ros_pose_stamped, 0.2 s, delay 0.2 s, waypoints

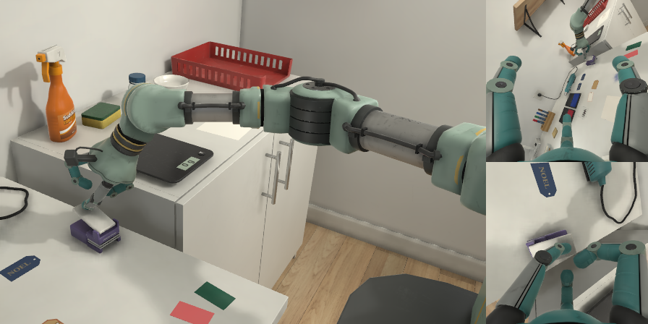R 749 -198 77, 47 22 -85, 62 -77 14, 10, tips 0 0 147, 16 10 109, -17 10 108. L 411 206 283, 66 -75 -7, -72 -59 -36, 142, tips 0 82 147, 71 -41 147, -71 -41 147. Camera 174 333 594, 38 -79 -49, -88 -47 6
right_pose: {position: {x: 0.7490, y: -0.1985, z: 0.0770}, orientation: {x: -0.903, y: -0.335, z: -0.269, w: 0.024}}
right_gripper: {position: 0.0097}
right_thumb: {thumb_x: 0.0000, thumb_y: -0.0004, thumb_z: 0.1471}
right_index: {index_x: 0.0162, index_y: 0.0099, index_z: 0.1085}
right_middle: {middle_x: -0.0166, middle_y: 0.0097, middle_z: 0.1084}
left_pose: {position: {x: 0.4112, y: 0.2065, z: 0.2826}, orientation: {x: 0.599, y: -0.420, z: 0.662, w: 0.161}}
left_gripper: {position: 0.1421}
left_thumb: {thumb_x: 0.0000, thumb_y: 0.0820, thumb_z: 0.1466}
left_index: {index_x: 0.0711, index_y: -0.0411, index_z: 0.1465}
left_middle: {middle_x: -0.0711, middle_y: -0.0410, middle_z: 0.1465}

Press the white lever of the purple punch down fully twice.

right_pose: {position: {x: 0.7508, y: -0.1980, z: 0.0496}, orientation: {x: -0.903, y: -0.334, z: -0.269, w: 0.026}}
right_gripper: {position: 0.0104}
right_thumb: {thumb_x: 0.0000, thumb_y: -0.0009, thumb_z: 0.1473}
right_index: {index_x: 0.0162, index_y: 0.0100, index_z: 0.1088}
right_middle: {middle_x: -0.0167, middle_y: 0.0098, middle_z: 0.1085}
left_pose: {position: {x: 0.4114, y: 0.2065, z: 0.2825}, orientation: {x: 0.599, y: -0.421, z: 0.662, w: 0.160}}
